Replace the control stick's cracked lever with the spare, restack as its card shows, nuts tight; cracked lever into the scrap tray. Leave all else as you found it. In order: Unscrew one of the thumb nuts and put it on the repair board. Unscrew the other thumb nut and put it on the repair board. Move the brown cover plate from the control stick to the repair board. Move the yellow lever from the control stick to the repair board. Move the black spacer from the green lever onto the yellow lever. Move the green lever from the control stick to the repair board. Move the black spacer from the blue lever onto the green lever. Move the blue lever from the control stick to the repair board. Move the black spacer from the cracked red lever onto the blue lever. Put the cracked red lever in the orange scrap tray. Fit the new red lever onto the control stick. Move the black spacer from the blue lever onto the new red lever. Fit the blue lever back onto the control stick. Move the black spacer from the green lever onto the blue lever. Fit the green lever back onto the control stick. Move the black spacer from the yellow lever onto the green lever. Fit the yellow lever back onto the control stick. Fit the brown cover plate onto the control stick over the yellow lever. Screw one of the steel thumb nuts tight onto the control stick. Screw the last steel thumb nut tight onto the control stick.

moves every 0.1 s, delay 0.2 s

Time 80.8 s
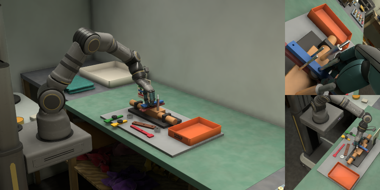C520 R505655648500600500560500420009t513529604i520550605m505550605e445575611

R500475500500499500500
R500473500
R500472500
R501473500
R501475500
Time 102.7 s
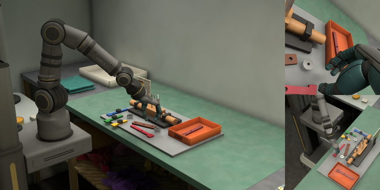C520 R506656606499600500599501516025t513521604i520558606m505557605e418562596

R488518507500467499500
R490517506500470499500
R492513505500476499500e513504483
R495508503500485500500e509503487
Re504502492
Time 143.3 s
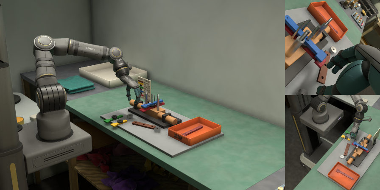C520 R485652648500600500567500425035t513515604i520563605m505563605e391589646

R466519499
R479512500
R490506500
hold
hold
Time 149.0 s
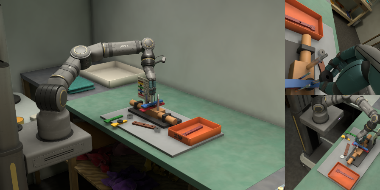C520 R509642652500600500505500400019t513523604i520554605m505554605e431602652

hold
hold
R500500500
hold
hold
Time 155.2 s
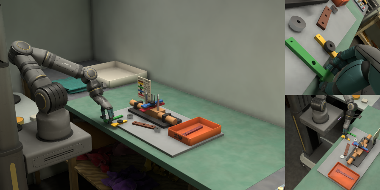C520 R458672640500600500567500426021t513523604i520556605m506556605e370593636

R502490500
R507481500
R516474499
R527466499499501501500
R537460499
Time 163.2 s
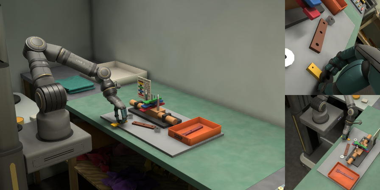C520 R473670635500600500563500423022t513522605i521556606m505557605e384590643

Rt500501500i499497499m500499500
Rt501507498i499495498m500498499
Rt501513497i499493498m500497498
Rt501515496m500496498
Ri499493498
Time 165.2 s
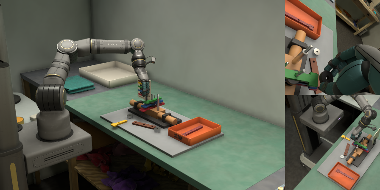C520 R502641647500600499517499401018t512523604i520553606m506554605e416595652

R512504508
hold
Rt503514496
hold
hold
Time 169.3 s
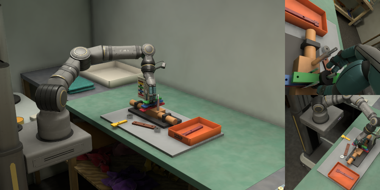C520 R509649651500600500506500400034t513516604i521563606m506563606e430604653

R490477494500496500500
R480485489500492500500
R468500484500487500500
R458515479500483500500e436479499
R452526475499480500500e430480493
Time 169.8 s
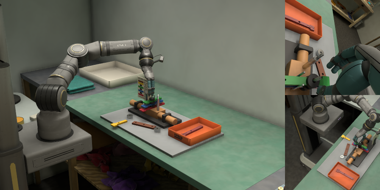C520 R505641649500600500511500401036t513515604i520564606m506564606e421598653

R449533473499478500500e429482487
R447536472499477500500
R447537471499477501500
R450535472499478501500
R455532475500480501500
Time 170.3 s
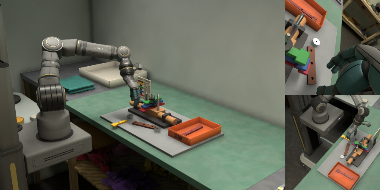C520 R487651640501600500537500407036t513515604i520564606m506564606e398591649

R463526480500484500500
R472519485500488500500
R483512490499493500500
R492506494
R497503497500499501500
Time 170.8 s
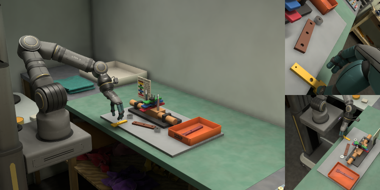C520 R468663631501600500561500421036t513515604i520564606m506564606e378588638

hold
R501500500
hold
R501501500
R501507500
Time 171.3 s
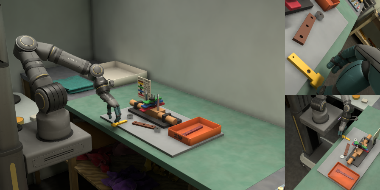C520 R466665630500600500563500423036t513515604i520564606m506564606e376587636

R502514500
R502518501
R502519500t500503500i500496499m500496499
R501513500t500505500i500494499m500494499
R501507499500500500500t500505500i500495500
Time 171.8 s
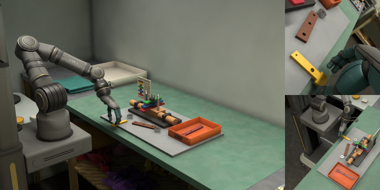C520 R466668630500600500563500423036t513515604i520564606m506564606e378588638

R501502500t500504500i500496500m500495500
Rt500504500i500496500m500496500
Rt500501500i500495500m500496500
Rt500503500i500499500m500499500
Rt501511497i500497499m500496498
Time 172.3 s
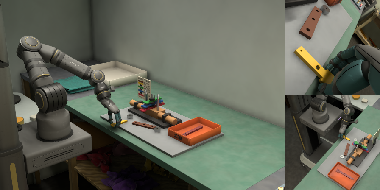C520 R466672630500600500563500423024t513520605i520557605m506557605e379589639

Rt502519494i499494498m499493497
Rt502521493i499491497m499491496
Ri499489497m499490496
hold
Rt501519494
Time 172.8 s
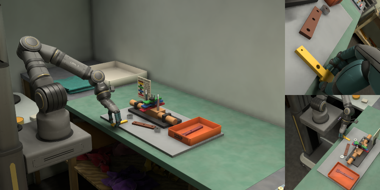C520 R466672630500600500563500423021t513523604i520557605m505556605e379589639

R501496500
R501491500
R505482501
R512474503
R520465506
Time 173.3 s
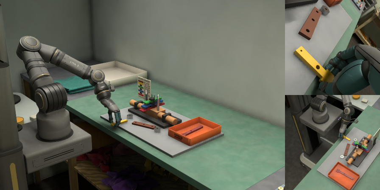C520 R466671630500600500563500423021t513523604i520556605m505556605e378589639

R528458510500499500500
R533453512
R536451512
R539453514500499500500
R542457516
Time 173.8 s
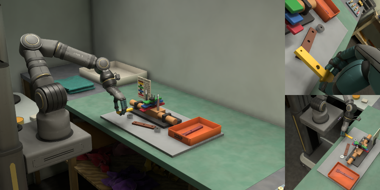C520 R476654634500600500564500423021t513523604i520556605m505556605e384585639

R546467520500499500500
R549479523
R546489524500499500500
R540496522
R530501516
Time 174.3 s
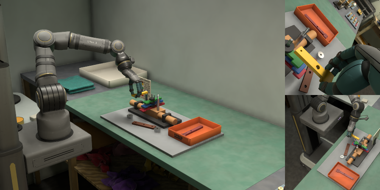C520 R494640642499600500565500424021t513523604i520556605m505556605e401583644

R519505511
R510506505
R505504502500499499500
hold
hold
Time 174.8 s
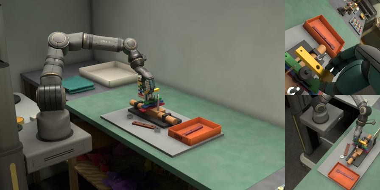C520 R504640647499600500565500424021t513523604i520556605m505556605e409586647

hold
R500502500501502500500
R499504500501503500500
R500505499
R501505499
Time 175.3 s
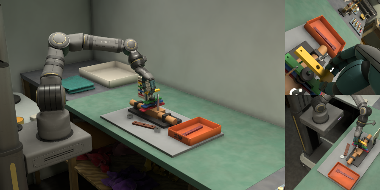C520 R504641647500600500565500424021t513523604i520556605m505556605e409586647

R500503499
hold
R499501500
hold
R501501500
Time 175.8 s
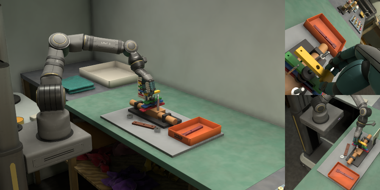C520 R504642647500600500564500423021t513523604i520556605m505556605e409587647

hold
R502501500
R501501500
hold
hold
R500500499
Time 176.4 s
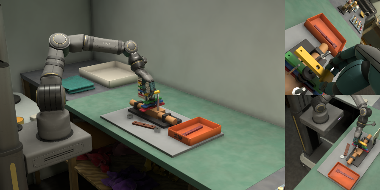C520 R504643647500600500564500423021t513523604i520556605m505556605e409587648

hold
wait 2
R501505499
R501509499t501514496i498492498m500493498
R501512499t500505499i499497499m500497499
R501511499t500499500i500501500m500501500
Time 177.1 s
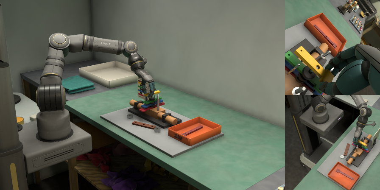C520 R504643647500600500564500423021t513523604i520556605m505556605e409587648

R501508499t500499500i501501500m500501500
Rt500499500i501502500m500502500
Rt500498500i500502500m500502500
Rt500494500i500505500m500506500
R500500500i500505500m500505500
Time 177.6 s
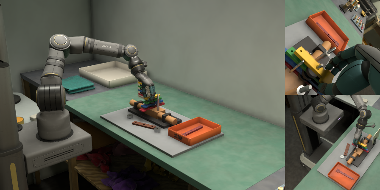C520 R504647647500600500564500423025t513520604i520558605m505558605e409589649

Rt500496500
Rt500499500
hold
R501496499
R501490499
R500483498500497500500t500501500i500499500m500499500
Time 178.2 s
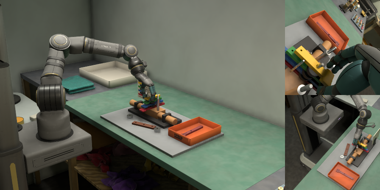C520 R504648647500600500564500423036t513515604i520563605m505563605e409589649

R499478494500492500500
R498480488500482500500
R496487480500471500500
R495496474500461500500
R494504472500454500500
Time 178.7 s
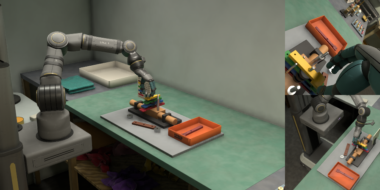C520 R504641646500600500570500429034t513516604i520563605m505563605e407585645

R494512474499450500500
R495518477499449500500
R496523483500451500500
R497526488500456500500
R498528492500460501500
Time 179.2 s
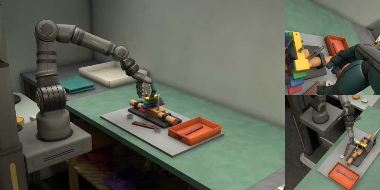C520 R501643634500600500600500492034t513516604i520563605m505562605e405565614

R498527493499463501500
R499526493499465500500
R500524493499467499500
R501523494500466499500
R500524494500463499500
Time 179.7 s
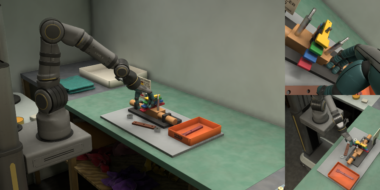C520 R500653631499600500590501543034t513516604i520563605m505562605e416562599

R500523495501464499500
R500519495500470499500
R500512497500479500500
hold
hold
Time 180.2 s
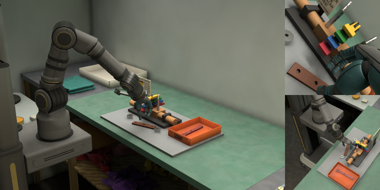C520 R499663629500600500557500582034t513516604i520563605m505562605e431566588

R501501500
hold
R501500500
hold
hold
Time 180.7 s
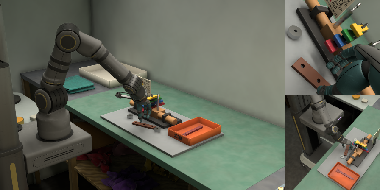C520 R499664628500600500552501586034t513516604i520563605m505562605e432567587

hold
R500500501
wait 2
R501506501
R501513501
R501518501
R500518501t500503500i500497500m500497500
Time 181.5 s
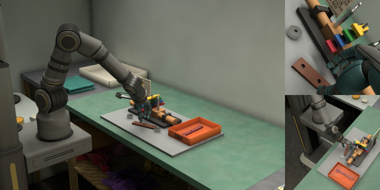C520 R499665629500600500552501586034t513516604i520563605m505562605e432567587

R500514500t500505500i500495500m500495500
R500508500i500495500m500495500
Rt500504500i500495500m500495500
Rt500504500i500495500m500495500
Rt500504500i500495500m500495500
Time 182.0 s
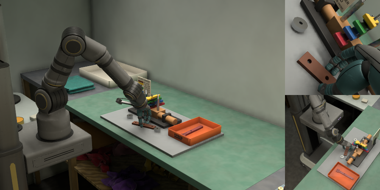C520 R499671629499600500552501586024t513520604i520557605m505557605e437569584

Rt500499500m501500500
Rt500508498i499497499m500497499
Rt501516495i498494498m500494497
Rt502522493i498491497m499491496
hold
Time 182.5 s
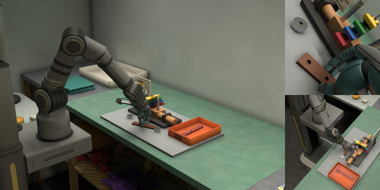C520 R499671629500600500552500586021t512521604i520554605m505555605e437569584

Ri499490497m499490496
hold
R501497500m500490496
R500490500
R501478502500502500500
R502466506500505500500
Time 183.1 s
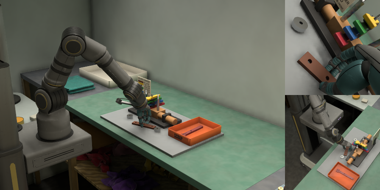C520 R499671629499600500552501586019t513523604i520554605m505554605e437569584

R504454509500508500500
R505444512500510500500
R507439515500512500500
R508439518500513500500
R510448524500513500500
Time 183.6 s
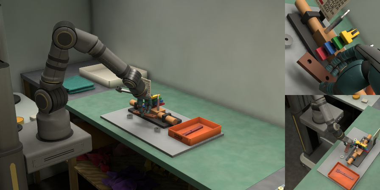C520 R500657631500600500558501581019t513523604i520554605m505554605e426564592

R514462532500513500500
R517477539500512500500
R518488540501511500500
R515497535501509500500
R511503524
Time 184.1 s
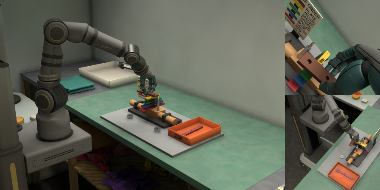C520 R505637642500600499572501570019t513523604i520554605m505554605e420563597

R506505514
R503504506
R501502502500501499500
hold
hold
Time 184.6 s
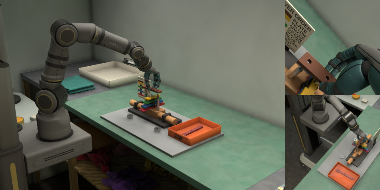C520 R509637652500600500577501564019t513523604i520554605m505554605e427564597

hold
R501502499
R501504498500501500500
R501505498
R501505499
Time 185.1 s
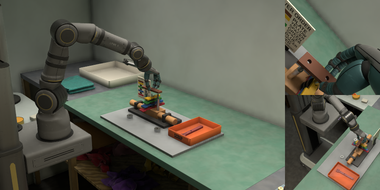C520 R509638652500600500578500563019t513523604i520554605m505554605e426564597

R501503499
R501502499
R500501499
R499501499
R499501500
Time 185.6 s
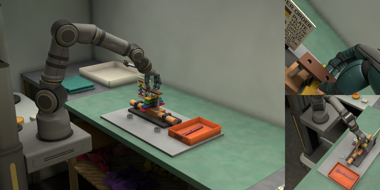C520 R509639651500600500578500562019t513523604i520554605m505554605e427564597

hold
R501501501
R501501500
hold
hold
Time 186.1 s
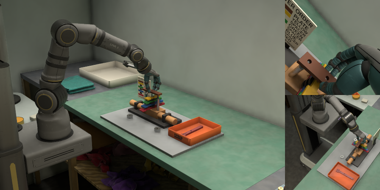C520 R509640651500600500578500563019t513523604i520554605m505554605e427564597

R501505500
R501510500t502515496i499492498m499493498
R501514500t501505499i500497499m500497499
R500513500t500499500i500501500m500501500
R500509500t500499500i500501500
Rt500499500i500502500m500502500
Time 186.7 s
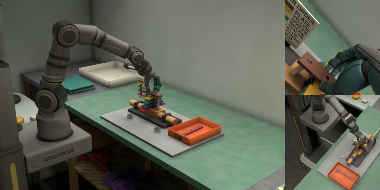C520 R509643651500600500578500563020t513522604i520554605m505555605e428565597

Rt500498500i500503500m500502500
Rt500495500i500507500m500506500
hold
Rm500504500
Rt500499500
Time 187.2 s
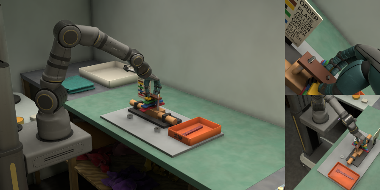C520 R509645651500600500578500563027t513519604i520559605m505558605e429565597

hold
R501496500
R501490500i499500500
R501483498500503500500t500498500i499502500m500503500
R501478495500508500500i500502500
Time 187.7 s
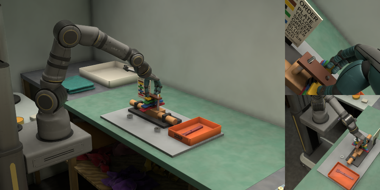C520 R509644651500600500578500563034t512516604i520563606m505562605e429565597

R502479489500517500500m500502500
R503484483500529500500
R504490476500539500500
R504492472500545500500
R505496469500548500500
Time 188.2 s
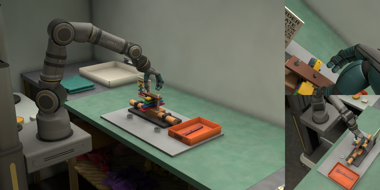C520 R510637647500600500590500544038t512514604i520564606m505565605e423563598

R506501466500550499500
R506512463500547499500
R506526460500540499500
R506540460500531499500
R506548462500521500500e525507496
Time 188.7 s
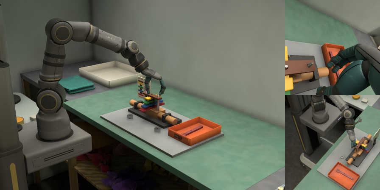C520 R511638634499600500597501478038t512514604i520564606m505565605e421563600

R505551465499515500500
R504548470500510500500
R503540476500507500500
R502530482500505500500
R501519488
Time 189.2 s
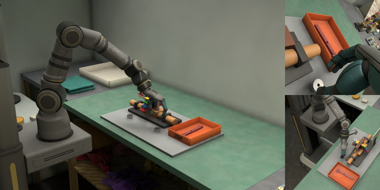C520 R514659618500600500587500451038t512514604i520565606m505565605e433566599

R500510494500502500500
hold
hold
hold
R501506500
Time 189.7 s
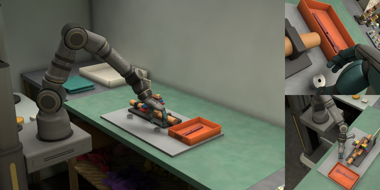C520 R514664615500600500586500448038t512514604i520565606m505565605e435568599

R501512501
R501517501
R501518500t500503500i500497500m500497500
R501514500t500505500i500494500m500495500
Rt500505500m500495500
R500503500t500505500i500494500m500495500
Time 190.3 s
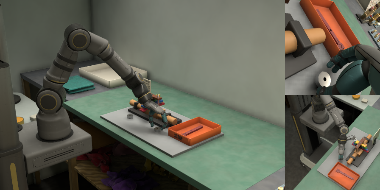C520 R514669615500600500586500448037t512515604i520564606m505564605e438569599

Rt500504500i500494500m500495500
Rt500504500i500494500m500495500
Rt500499500i500499500m500495500
Rt501504499i499497499m500498499
Rt501511497i499495498m500497498
